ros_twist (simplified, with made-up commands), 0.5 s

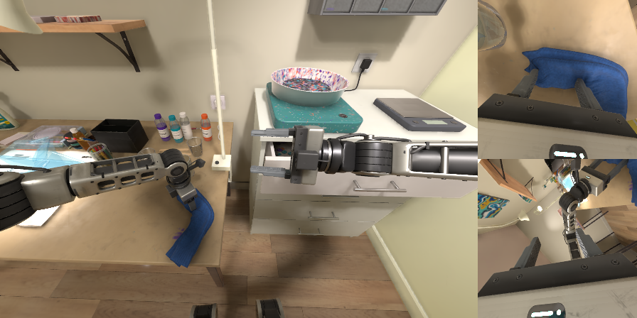R 375 -60 1049, 27 96 -10, -43 2 -90, 70. L 454 162 761, 9 5 -99, -82 -56 -10, 73. Base. Camera 122 -5 1275, 72 -5 -69, -7 -100 0

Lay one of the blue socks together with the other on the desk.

right_twist: {linear: {x: 0.000, y: 0.000, z: 0.000}, angular: {x: 0.00, y: 0.00, z: 0.00}}
right_gripper: {position: 0.070}
left_twist: {linear: {x: 0.023, y: 0.012, z: 0.012}, angular: {x: -0.10, y: 0.16, z: 0.00}}
left_gripper: {position: 0.071}
cmd_vel: {linear: {x: 0.000, y: 0.000}, angular: {z: 0.000}}
